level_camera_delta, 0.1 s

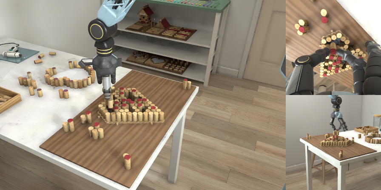R -137 583 926, 0 100 2, -14 -2 99, 17, tips 0 -22 176, 30 98 175, 0 19 178, -30 94 176. Camera 722, 1 54 84, 100 -2 0

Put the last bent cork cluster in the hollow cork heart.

R500512501500501499485t500506498i500500500m500491497r500500500
